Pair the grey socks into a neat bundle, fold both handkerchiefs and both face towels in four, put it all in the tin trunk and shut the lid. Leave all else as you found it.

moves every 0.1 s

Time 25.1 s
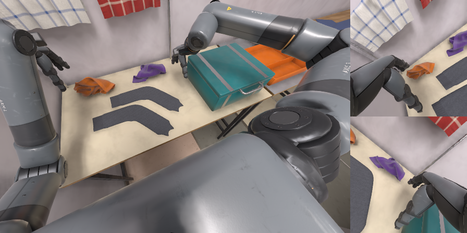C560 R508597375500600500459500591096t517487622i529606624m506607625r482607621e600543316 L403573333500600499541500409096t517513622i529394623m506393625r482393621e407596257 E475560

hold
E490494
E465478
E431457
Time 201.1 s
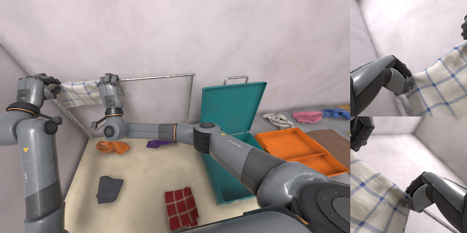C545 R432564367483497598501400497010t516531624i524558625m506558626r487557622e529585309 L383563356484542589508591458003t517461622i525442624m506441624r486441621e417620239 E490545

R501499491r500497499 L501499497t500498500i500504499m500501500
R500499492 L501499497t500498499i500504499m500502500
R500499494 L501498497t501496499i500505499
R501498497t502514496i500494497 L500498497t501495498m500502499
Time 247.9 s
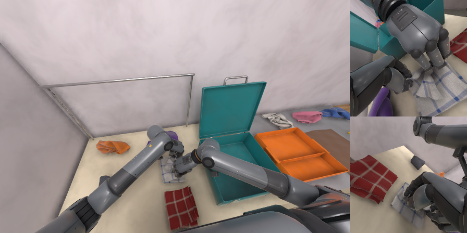C545 R509659305490599498402490482000t517543621i524557624m506556623r487554621e609600263 L502660328487599497402487482000t518457621i524443624m506445623r487448621e429618259 E490545

R507514501 L505513501
R506513501 L505512501500500501500
R504507500 L503508501
hold
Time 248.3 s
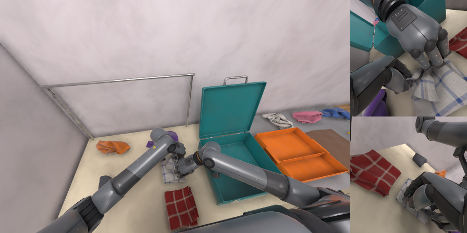C545 R512664305490599498402490482000t517543621i524557624m506556623r487554621e609600262 L504665328486599497403486482000t518457621i524443624m506445623r487448621e431618259 E490545

R500500500
hold
R499501499
R498503495 L500503500501500498500e502503495
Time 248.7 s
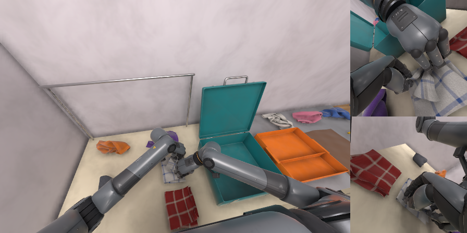C545 R512664305490599499402490482000t517543621i524557624m506556623r487554621e609600262 L504665328487599497403486482000t518457621i524443624m506445623r487448621e431618259 E490545

R497505492500500499500t501504499i500495499 L500505500501500496500
R499503494500500498500t501503499i500496499m500499500 L500503500t500495499i500506498m500501500r500498500
R501501497500500498500t501502499i500497499 L501501500500500499500t500504501i500500499m500497501r499494500
R503500499t501500500i500499500m500501500r500501499 L502500501t499510502i500497500m500495501r499492500
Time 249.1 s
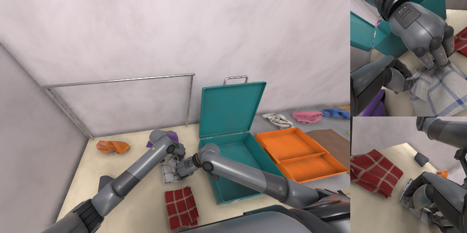C545 R512665303492600499402492482000t517541622i524556624m506556624r487554621e609601261 L504666328490599498402490482000t518459622i524442624m506443624r487444621e432619258 E490545

R503500499500500499500t501495501i500502500m500503500r500504499 L503500501500500499500t499510502
R503500501500500499500t500489502i501507501m500507501r499508500 L503500501t499510501i501494501m500494500r499494500
R502499501500500498500t500492502i500505501m500504501 L503500500t500505500i500497500m500497500r500497500
R502499501t500491501i501507501m500506501r499508500 L503499500t500506500i500495500m500495500r500494500
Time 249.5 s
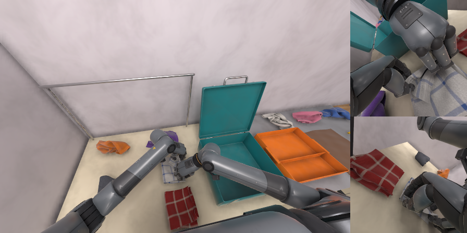C545 R513665303494600499402494482013t517533624i525562625m506562624r486561621e609600261 L506666329491600498402491482015t517469623i525437624m506437624r486437621e432619258 E490545

R503500500500500499500t500494500 L503500500500500499500
R507499501501500497500 L507499501r500497500
R510498502501500496500 L511499502t500501500e501497508
R510498502501500496500 L514498502501500499500e500495511
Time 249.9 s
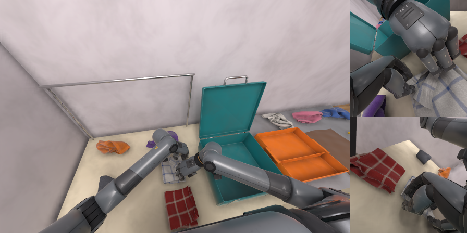C545 R516664304498600500402498482022t517528623i525566625m506566625r486566621e611599261 L509665329492600498402492482022t517472623i525434624m506434624r486434621e433619260 E490545

R510499502501500496500 L513498503e500495510
R511499502501500495500 L513499502500500499500e502495510
R510498501500500495500 L512497502e501494510
R505489501500500498500 L508490501e496493511
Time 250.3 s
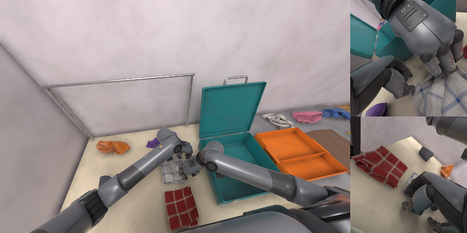C545 R520664304505600500402505482022t517528623i525566625m506566625r486566621e612597262 L515664330493600498402493482022t517472623i525434624m506434624r486434621e434617264 E490545

R501481500500500502500 L503482501e494494508
R499477499499500503500 L500478500
R498478499499500503500 L499479499
R499486500 L500487499
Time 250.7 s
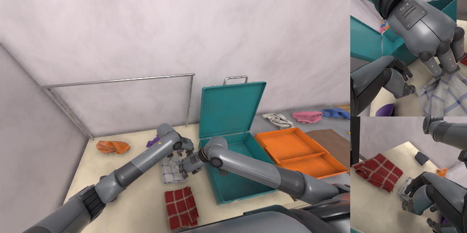C545 R520655305501600500402501482022t517528623i525566625m506566625r486566621e615593262 L515657330493600499402493482022t517472623i525434624m506434624r486434621e432615267 E490545

R500495500500500501500
hold
hold
R501500497500500499500 L490501495500498501500
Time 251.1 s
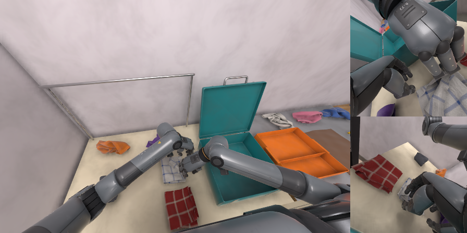C545 R520654304500600500402500482022t517528623i525566625m506566625r486566621e615592262 L515655330493600498402493482022t517472623i525434624m506434624r486434621e432614267 E490545

R502499494500501498500 L480502490500496502500
R502498493500501498500 L475503487499496502500
R501497493500501498500 L476503486499496502500
R502498494501501498500 L477503487499495502500
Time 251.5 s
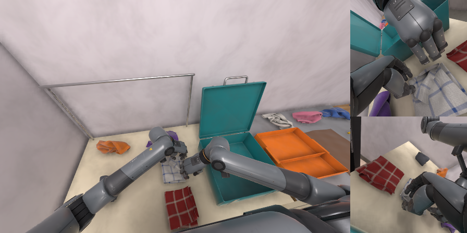C545 R521653302503600500401503484022t517528623i525566625m506566625r486566621e616591261 L504657325490599497404490475022t517472623i525434624m506434624r486434621e425616261 E490545

R503498494501501497500 L477503488499495502500
R503498494500501497500 L476503488500495503500
R501498494500501498500 L477504487500496503500
R501499496 L480507488499496502500
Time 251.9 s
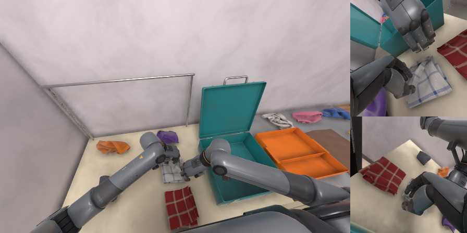C545 R522652299507600501401507485022t517528623i525566625m506566625r486566621e617591259 L495658320487599496406487470022t517472623i525434624m506434624r486434621e418617253 E490545

L484509490499495501500
L485510491500495500500
L486511492500496500500
L493512496
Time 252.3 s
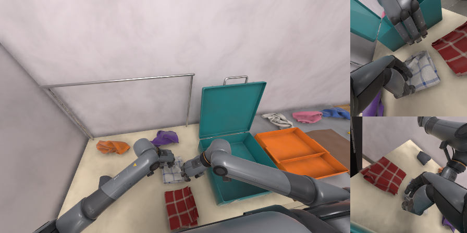C545 R522652299507600501401507485022t517528623i525566625m506566625r486566621e617590259 L488663316487599495408486463022t517472623i525434624m506434624r486434621e414618245 E490545

L500513500500499500500
L507509504500500499500
L510503506501501498500
L512500507
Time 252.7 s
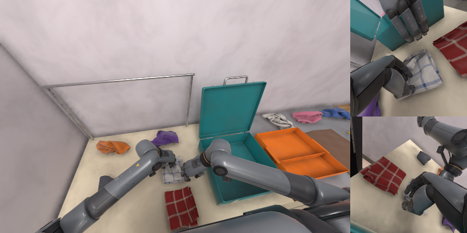C545 R522652299507600501401507485022t517528623i525566625m506566625r486566621e617590259 L491666317489599496408488463022t517472623i525434624m506434624r486434621e415618245 E490545

L512500507501501498500
L511500507501501498500
L511500507501501498500
L511500507501501497500
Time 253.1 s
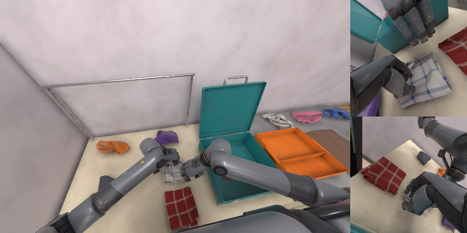C545 R522652299507600501401507485022t517528623i525566625m506566625r486566621e617590259 L496666320492600497407491464022t517472623i525434624m506434624r486434621e418619249 E490545

L512500507
L511500506501501498500
L511500506501501498500
L506500504
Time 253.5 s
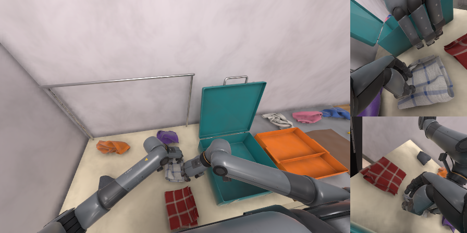C545 R522652299507600501401507485022t517528623i525566625m506566625r486566621e617590259 L501666323495600498406494466022t517473623i525434624m506434624r486434621e421619252 E490545

hold
L500500500
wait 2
L500498500498500505500
L501497500496500510500
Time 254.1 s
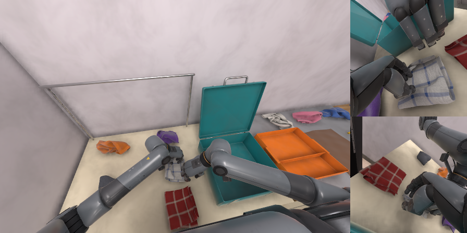C545 R522652299507600501401507485022t517528623i525566625m506566625r486566621e617590259 L501665323490599496407489466022t517473623i525434624m506434624r486434621e422619253 E490545

L502496501495500513500
L503497501496500513500
L506498503
L510499504499501502500
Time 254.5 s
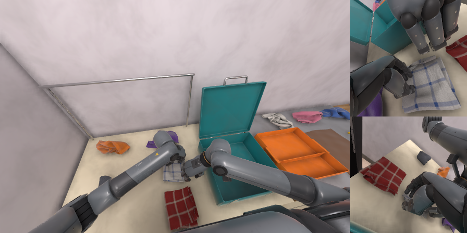C545 R522652299507600501401507485022t517528623i525566625m506566625r486566621e617590259 L503664324476597492409475467022t517473623i525434624m506434624r486434621e427617260 E490545

L511500504500501499500
L512500504500501498500
L511500505500501499500
L512500505501502499500
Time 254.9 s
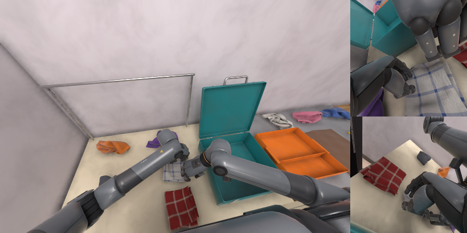C545 R522652299507600501401507485022t517528623i525566625m506566625r486566621e617590259 L508664326477597492408476468022t517473623i525434624m506434624r486434621e431616264 E490545

L512501505
L512500505501501498500e505496508
L511500505501501496500e500496507
L509500504502500494500e497497504
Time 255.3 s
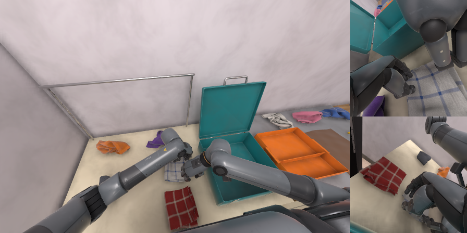C545 R522652299507600501401507485022t517528623i525566625m506566625r486566621e617590259 L513665328481598494407480470022t517473623i525434624m506434624r486434621e433615267 E490545

L509501504502500493500
L510499504502500493500
L506491502502500494500
L502482501502500494500
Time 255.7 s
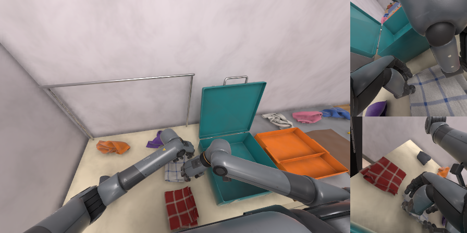C545 R522652299507600501401507485022t517528623i525566625m506566625r486566621e617590259 L516664330490599496406489469022t517473623i525434624m506434624r486434621e432615266 E490545

L498478501502500494500
L498479501502500495500
L498487500501500497500
hold
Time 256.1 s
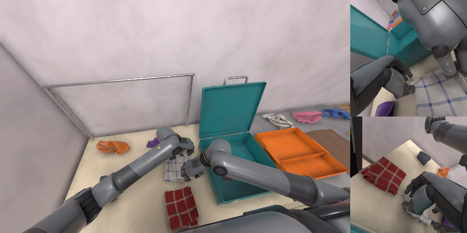C545 R522652299507600501401507485022t517528623i525566625m506566625r486566621e617590259 L516655330497600499405497469022t517473623i525434624m506434624r486434621e430615265 E490545

hold
hold
L489501493500501501500
L478502486500502502500
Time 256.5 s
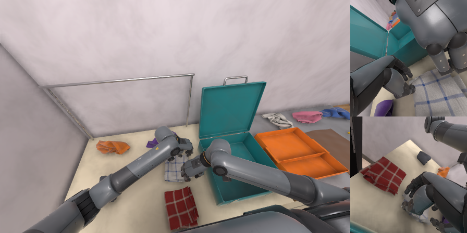C545 R522653299507600501401507485022t517528623i525566625m506566625r486566621e617590259 L513656328496600499405496470022t517473623i525434624m506434624r486434621e428615264 E490545

L472503482499502502500
L472503482499502502500
L473503483499502503500
L474503483499502503500
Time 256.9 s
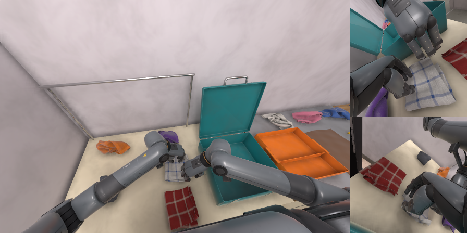C545 R522652299507600501401507485022t517528623i525566625m506566625r486566621e617590259 L503657321493600498404493472022t517473623i525434624m506434624r486434621e418615257 E490545

L473504483499503502500
L474504483499503502500
L480506485499503503500
L486508487499504503500
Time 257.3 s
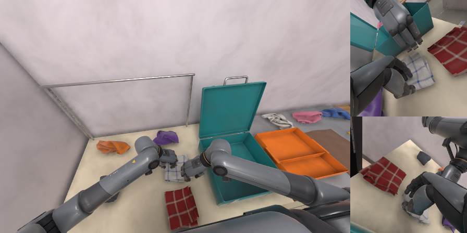C545 R522652299507600501401507485022t517528623i525566625m506566625r486566621e617590259 L491659314489599498403489477022t517473623i525434624m506434624r486434621e410614250 E490545

L489509487499505503500
L489509488499504502500
L493509492500503501500
L497509497
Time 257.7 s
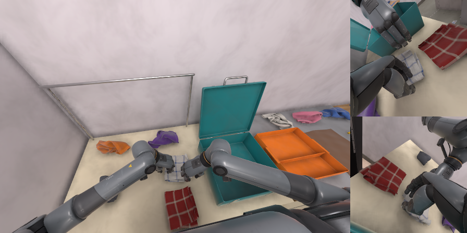C545 R522652299507600501401507485022t517528623i525566625m506566625r486566621e617590259 L487663309487599498402486483022t517473623i525434624m506434624r486434621e407613247 E490545

L499509500
L499508501
L495505499
L492501498
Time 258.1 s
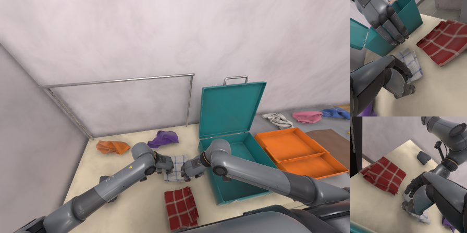C545 R522653299507600501401507485022t517528623i525566625m506566625r486566621e617590259 L486666309487599498402486483022t517473623i525434624m506434624r486434621e406613246 E490545

L490500497
L490500498
L490500498
L491500498
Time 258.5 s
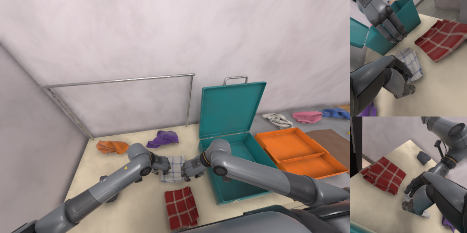C545 R522652299507600501401507485022t517528623i525566625m506566625r486566621e617590259 L482666308487599498402486483022t517473623i525434624m506434624r486434621e404612244 E490545

L491500497
L491499498
L492494500500499500500
L494488501500498500500
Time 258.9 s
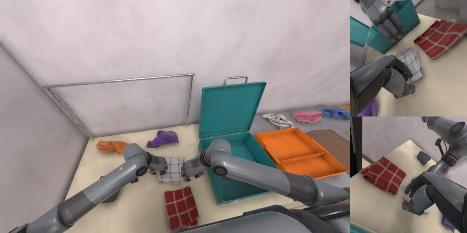C545 R522652299507600501401507485022t517528623i525566625m506566625r486566621e617590259 L478664308487599498403487482022t517473623i525434624m506434624r486434621e401610242 E490545

L496485502499498500500
L495485503499497500500
L490487509500492500500
L484490514501487499500
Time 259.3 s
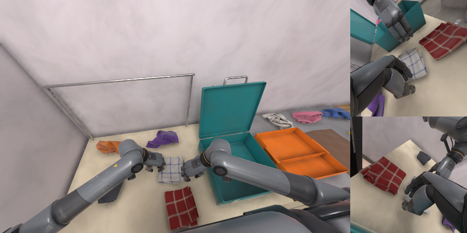C545 R522652299507600501401507485022t517528623i525566625m506566625r486566621e617590259 L475658311487599496405487473022t517473623i525434624m506434624r486434621e399609242 E490545

L482491516501485498500
L482491516501485498500
L481490517501484499500e500502492
L481490517501484499500
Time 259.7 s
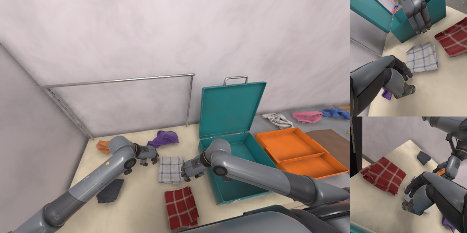C545 R522652299507600501401507485022t517528623i525566625m506566625r486566621e617590259 L467654318491599495413490451022t517473623i525434624m506434624r486434621e398609239 E490545

L482491516501485498500
L482491516501485498500
L481491517501485499500
L483491516501486499500
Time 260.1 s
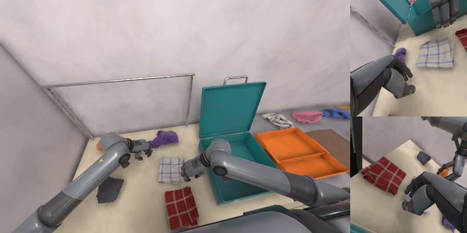C545 R522652299507600501401507485022t517528623i525566625m506566625r486566621e617590259 L459650325495600495426492433022t517473623i525434624m506434624r486434621e398609237 E490545

L489495509501491499500
L496498503
hold
hold
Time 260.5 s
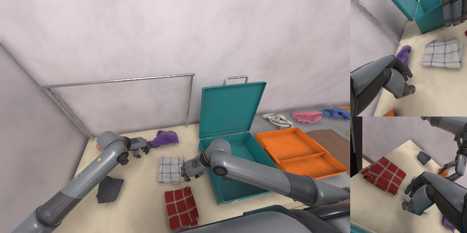C545 R522652299507600501401507485022t517528623i525566625m506566625r486566621e617590259 L457649327496600495430494429022t517473623i525434624m506434624r486434621e398609236 E490545

R493502501500506502500t500498501i500502500m500502500r500502500 L501503507500503500500i500499500m500499500
R486504501501513503500i500503500m500503500r500503500 L501506514501505499500t500501500r500499500
R483506501501515504500t500498500 L501507518501506499500
R483506501501515504500 L501507518501507499500i500499500m500499500r500499500
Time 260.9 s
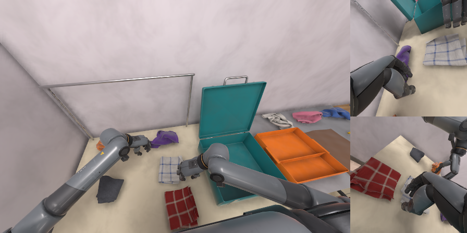C545 R516654300502600501400502503027t517525624i525568625m506568625r485569621e615595255 L458652333496600496425495434023t517473623i525433624m506433624r486433621e399609241 E490545

R483506502501515504500t500497500i500502500m500502500r500502500 L501506518501507499500t500501500
R483506501501514504500t500498500 L500506517501507499500t500501500i500499500m500499500r500499500
R483505501501514505500t500497500i500503500m500503500r500503500 L500506517501507498500
R484505501501515505500t500499500i500501500m500501500r500501500 L501506517501506498500t500501500i500499500m500499500r500499500
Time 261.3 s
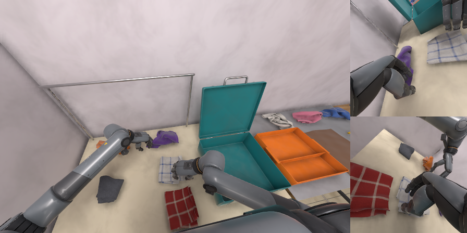C545 R510656300497600502402497521031t517523624i526570625m506570625r485571621e609604247 L458654339498600497419497442025t516474623i525432624m506432624r486432621e400608248 E490545

R484506501501515504500t500497500i500503500m500503500r500503500 L501506518502506499500
R483506501501515504500t500498500i500501500m500502500r500501500e475521472 L501506518502507499500t500501500i500499500m500499500r500499500
R483506501501514504500t500496500i500504500m500504500r500503500e473519471 L500507517501507498500
R484505501501513504500e474515473 L500506516501506499500
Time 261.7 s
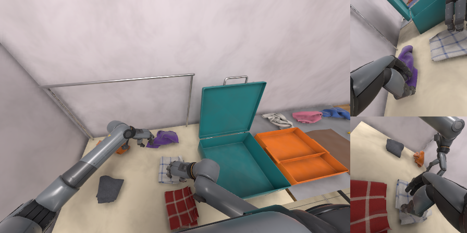C545 R502659301491600504411490544038t517520624i526574625m506574625r485574621e599612236 L458658348500600499413500451027t516475623i525431624m506431624r485431621e402606256 E490545

R490503501501509502500r500502500e484508484 L500503510
Re494503494
L501500500
hold
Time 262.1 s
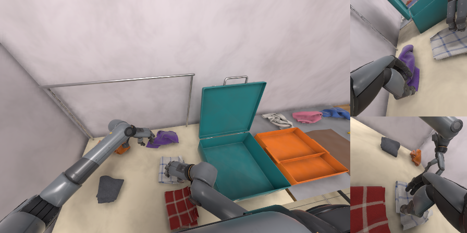C545 R500660301490599505414489549040t517518624i526575625m506575625r485575621e594614232 L458658350500600500412500452027t516475623i526431624m506431624r485431621e404606258 E490545

R500501500 L500500500500500499500
R498508499
R496514498
R496517498
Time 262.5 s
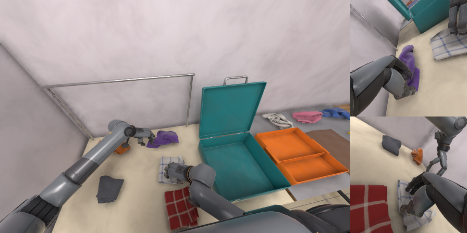C545 R499664301490599505414489549041t517518624i526575625m506575625r485575621e594615231 L458658350501600500412500453027t516475623i526431624m506431624r485431621e404606258 E490545

R496516498
R498510498
hold
hold
hold
